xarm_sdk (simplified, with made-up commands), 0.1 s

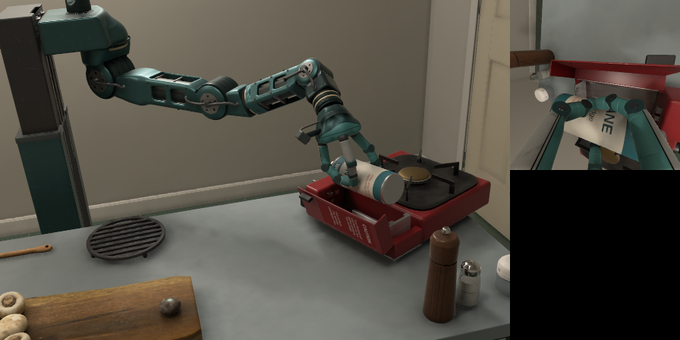R 555 -549 1013, 17 -38 -91, 13 92 -36, 41, tips 0 -3 150, 8 4 147, -65 37 155. Camera 163 -1540 1547, 17 89 -43, 97 -22 -7
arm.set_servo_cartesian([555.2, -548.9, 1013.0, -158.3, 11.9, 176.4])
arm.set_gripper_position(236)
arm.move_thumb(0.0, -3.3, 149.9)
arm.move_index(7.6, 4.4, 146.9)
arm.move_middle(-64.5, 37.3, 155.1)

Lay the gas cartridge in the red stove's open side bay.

arm.set_servo_cartesian([558.5, -548.4, 985.0, -158.2, 11.9, 176.5])
arm.set_gripper_position(150)
arm.move_thumb(0.0, 12.4, 140.3)
arm.move_index(-4.9, -2.9, 138.4)
arm.move_middle(-45.7, 26.2, 158.2)
